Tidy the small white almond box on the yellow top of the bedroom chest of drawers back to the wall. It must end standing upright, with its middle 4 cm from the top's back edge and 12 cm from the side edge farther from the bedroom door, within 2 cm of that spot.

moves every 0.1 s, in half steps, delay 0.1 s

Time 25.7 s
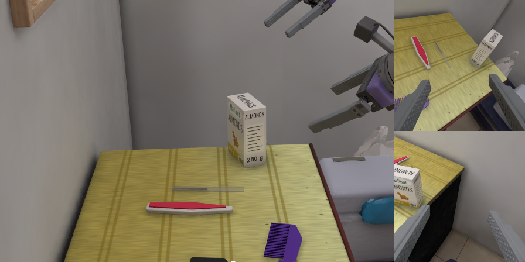C523 R543594618422550463455496589080e650520568 L548592490447557563551462577080e668519493

hold
L495502512498504501500
L488504532495510504500
L479508558491518507500
L470512579486524508500
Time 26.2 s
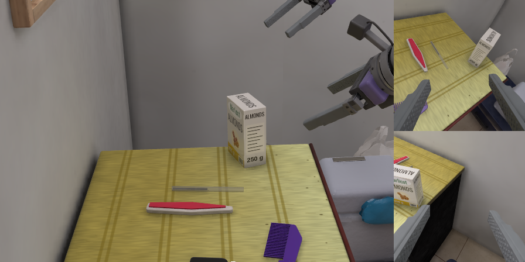C523 R543594618422550463455495589080e650520568 L546592495449557564556465575080e668519492

L464516593484528509500
L461518600484532511500
L460520602482532511500
L461522604482532511500
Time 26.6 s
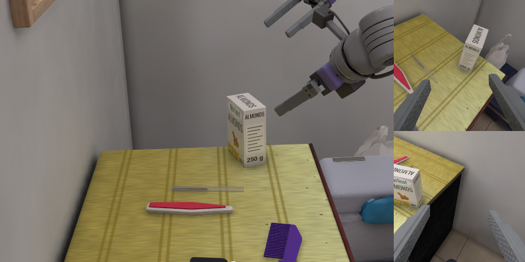C523 R543594618422550463455495589080e650520568 L538596515459562567573477565080e661519485

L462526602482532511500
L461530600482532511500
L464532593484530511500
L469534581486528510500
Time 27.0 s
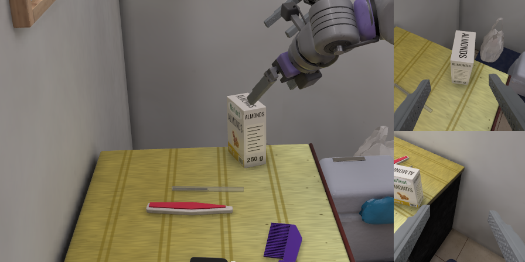C523 R542594618422551463455495589080e650520568 L530602537470568567587492548080e646520483

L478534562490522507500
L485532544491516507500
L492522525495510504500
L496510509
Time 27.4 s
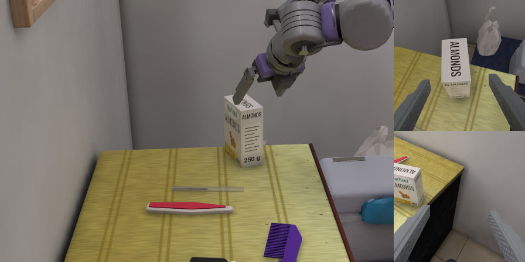C523 R542594618422550463455495589080e650520568 L526609549476572565594500535080e634524486

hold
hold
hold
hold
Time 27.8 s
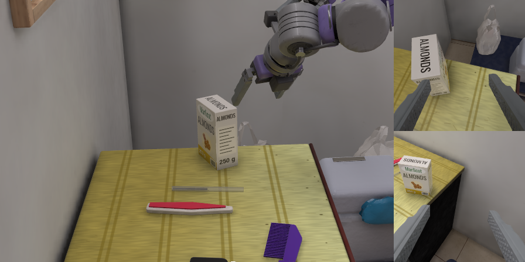C523 R542594618422550463455495589080e650520568 L525609550477572565594500534080e633524486

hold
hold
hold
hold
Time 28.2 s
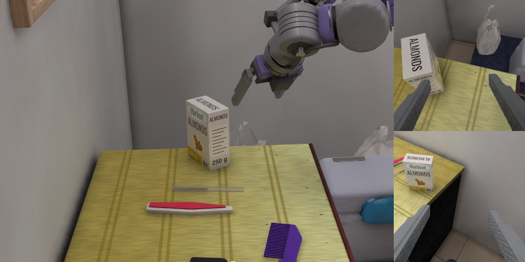C523 R542594618422550463455495589080e650520568 L525609549477572565594500534080e633524486

hold
L498500499
L483500490500496500500
L463502479500488500500
L438506472500480500500
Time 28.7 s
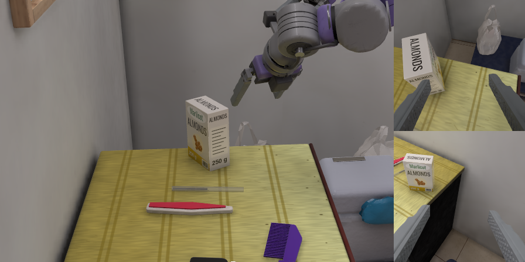C523 R543594618422550463455495589080e650520568 L524609549476572565594500535080e632525486

L422514474500476500497
L427536506500480500500
L443558541500486500500
L458564557500492500497
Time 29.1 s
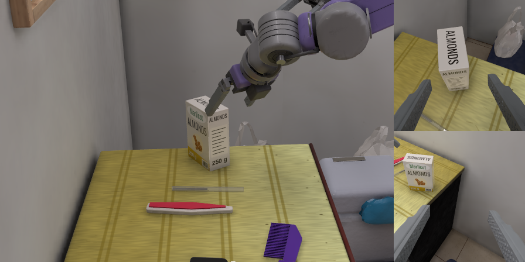C523 R543594618422550463455495589080e650520568 L510613545467572561588499548077e624528488

L466560555
L474550547499500502497
L478540539
L483530528500500500497
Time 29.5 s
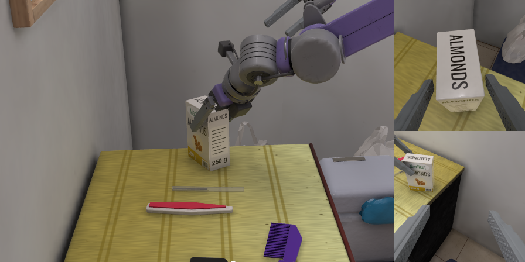C523 R542594618422551463455495589080e650520568 L502626557465572560586500551071e613536493

L489522520
L494512510500500500497
hold
hold
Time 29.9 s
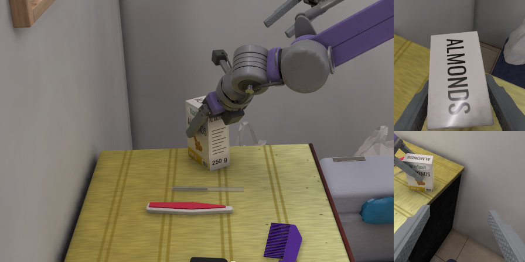C523 R542594618422550463455495589080e650520568 L499631561465572560586500551065e609539495

L500498500500500500497
hold
L500500500500500500497
hold
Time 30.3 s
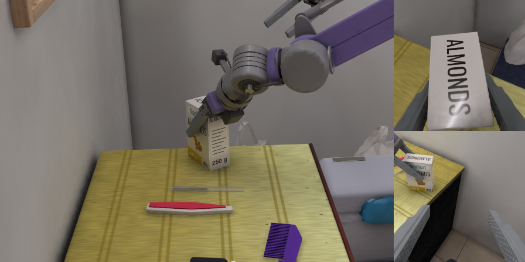C523 R542594618422550463455495589080e650520568 L499631561465572560586500551062e609539495

L500500500500500500497
hold
L500500500500500500497
hold
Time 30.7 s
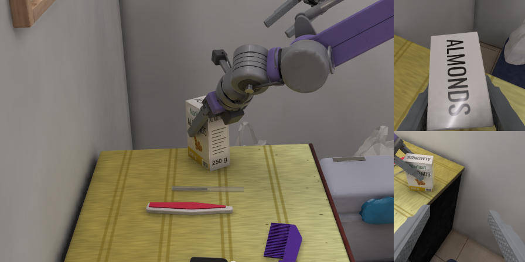C523 R542594618422550463455495589080e650520568 L499631561465572560586500551056e609539495

L500500500500500500497
hold
L500500500500500500497
hold
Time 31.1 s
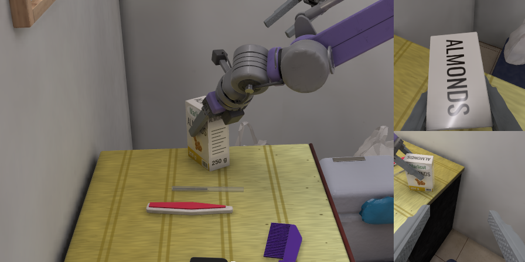C523 R542594618422550463455495589080e650520568 L499631561465572560586500551050e609539495

L500498500
L500488500
L498476499
L495464497
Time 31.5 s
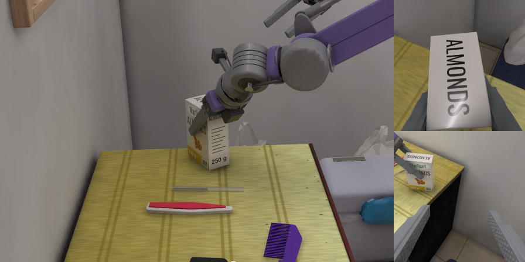C523 R542594618422550463455496589080e650520568 L499629561465572560586500551050e609539495

L491458496
L484462496
L482474497
L489486497
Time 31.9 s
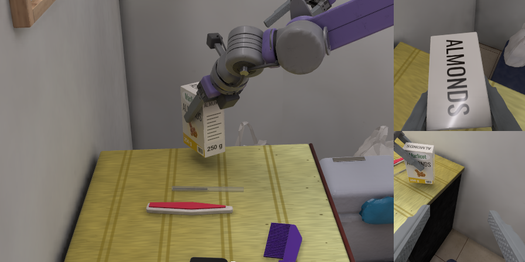C523 R542594618422550463455495589080e650520568 L497622561465572560586500551050e610538495

L496494499
hold
hold
L484500496500494500500
L466500491500486500500
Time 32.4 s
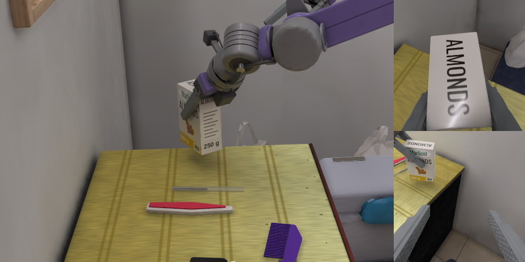C523 R542594618422550463455496589080e650520568 L496621561465572560586500551050e610538495

L444498484500478500500
L428498481500470500500
L417500477500466500500
L413500477501464502500
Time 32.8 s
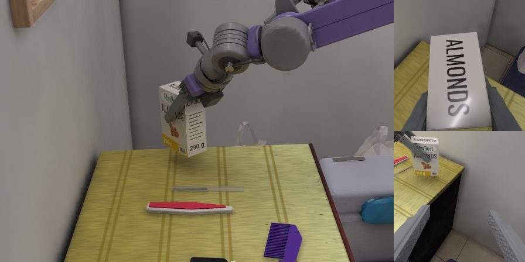C523 R542594618422550463455495589080e650520568 L485621558456572554577500563050e606542496

L412500475501462502500
L414500474500464500500
L419504477500466500500
L425508477501468502500
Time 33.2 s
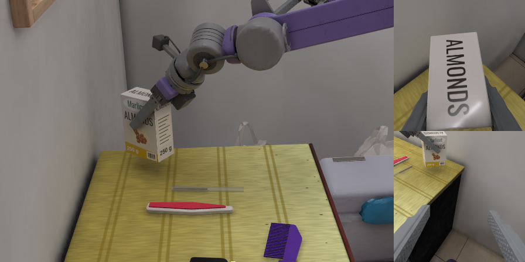C523 R542594618422550463455495589080e650520568 L466621552444572540558500581050e598551498

L434514481501478502500
L444522484
L460530490
L476532494
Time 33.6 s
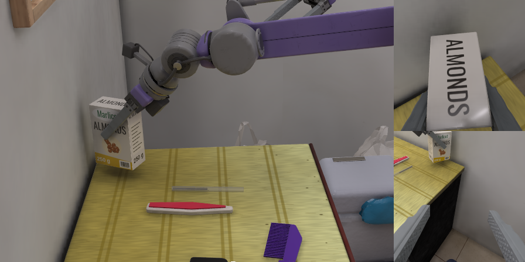C523 R542594618422550463455495589080e650520568 L452624549438572531545500589050e589564501

L491528496
L498520499
L500510500
hold
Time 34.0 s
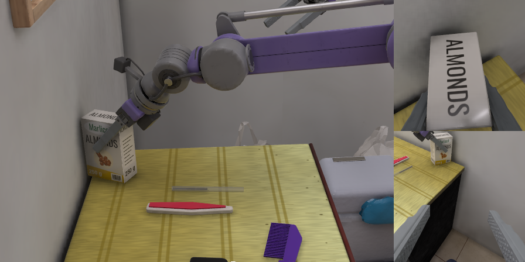C523 R542594618422550463455495589080e650520568 L448630548438572531545500589050e587570501

hold
L500502500500498500530
hold
hold
hold
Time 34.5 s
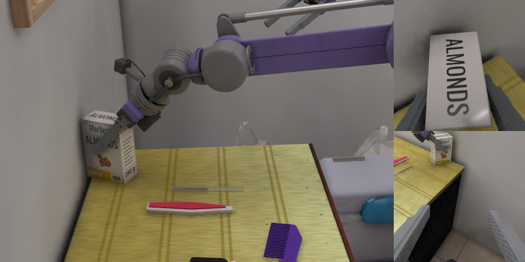C523 R542594618422550463455495589080e650520568 L448631548438572531544500590066e587570501

hold
hold
L507494496
L518482491
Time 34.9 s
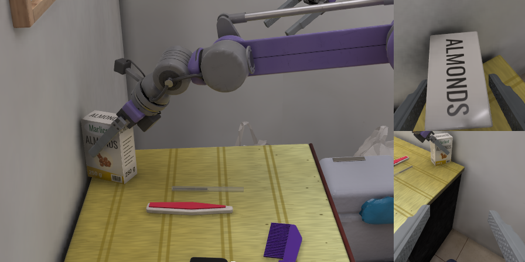C523 R542594618422550463455496589080e650520568 L448631548438572531544500590080e587570501

L533464483
L549448476
L564438470
L571432466
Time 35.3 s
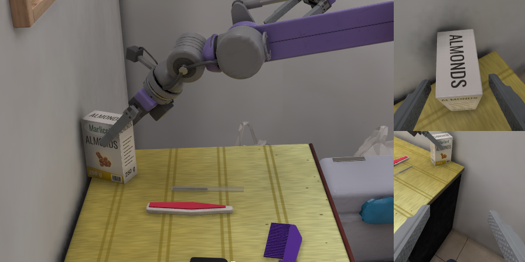C523 R542594618422550463455496589080e650520568 L457622544437572531544500590080e593558499

L573432463
L569436466
L560446471
L549458476
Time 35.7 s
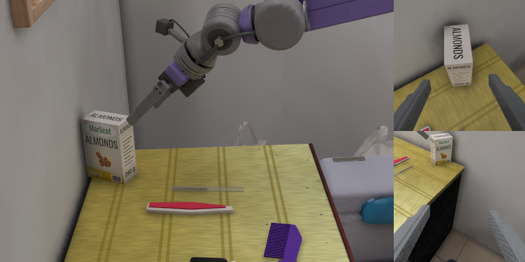C523 R543594618422550463455496589080e650520568 L472608536437572531544500590080e607540493

L533472483
L514488492
hold
hold
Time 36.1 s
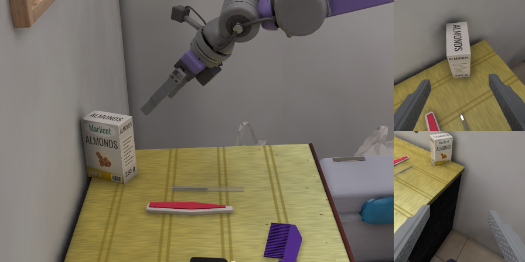C523 R543594618422550463455495589080e650520568 L478603533437572531544500590080e615534491

hold
hold
hold
hold
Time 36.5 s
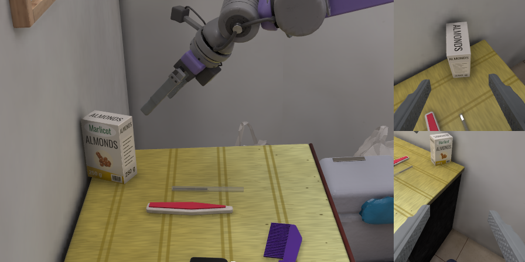C523 R543594618422550463455495589080e650520568 L478603533438572531544500590080e615534491

hold
hold
hold
hold
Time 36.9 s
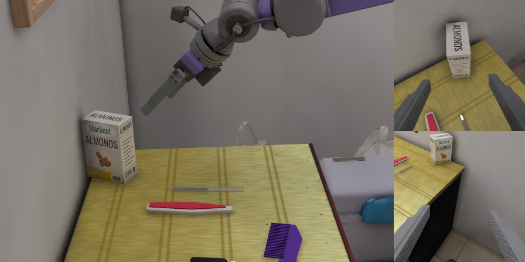C523 R542594618422550463455495589080e650520568 L478603533438572531544500590080e615534491

done
